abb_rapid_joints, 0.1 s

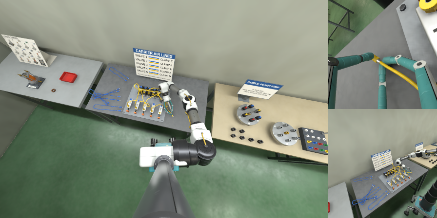R joints 66 6 -104 34 -80 112 -169, 411 -93 20, -74 -25 -62, 58 20 -79, 14, tips 0 -26 201, 6 3 200, -6 3 200. Torso joints 499. Base. Head -2 69. Camera 34 -7 1138, 36 -1 -93, -4 -100 0
MoveAbsJ [66.1,5.7,-104.4,33.7,-79.9,111.8,-168.5], vmax, fine, tool0;
g_MoveTo 13.9;
Set_thumb [0.0,-26.5,201.1];
Set_index [6.0,3.2,199.8];
Set_middle [-5.8,3.5,199.5];
Set_torso [499.0];
Set_base [0.0,0.0,0.0];
Set_head [-2.1,68.8];

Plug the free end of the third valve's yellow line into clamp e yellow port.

MoveAbsJ [66.1,5.6,-104.5,33.6,-80.0,111.8,-168.5], vmax, fine, tool0;
g_MoveTo 8.8;
Set_thumb [0.0,-18.5,201.1];
Set_index [5.3,3.2,199.6];
Set_middle [-5.2,3.0,199.3];
Set_base [0.0,-0.1,0.0];
